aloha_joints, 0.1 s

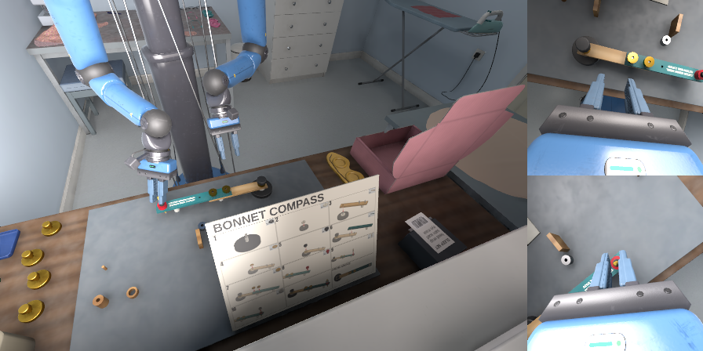R joints -18 -26 117 -26 -77 -118, 348 -232 99, 37 -34 -87, -67 -74 0, 17. L joints -53 -22 122 -20 -78 -137, 321 23 143, 49 -9 -87, -17 -98 0, 38. Torso joints 752. Base. Camera 855 -206 689, -54 38 -75, 53 85 4
[-0.919, -0.386, 2.138, -0.350, -1.363, -2.393, 0.40, -0.306, -0.449, 2.040, -0.460, -1.336, -2.052, 0.19, 0.752, 0.000, 0.000, 0.000]

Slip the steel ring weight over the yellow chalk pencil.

[-0.918, -0.386, 2.138, -0.350, -1.363, -2.393, 0.40, -0.308, -0.449, 2.109, -0.454, -1.399, -2.080, 0.19, 0.752, 0.000, 0.000, 0.000]
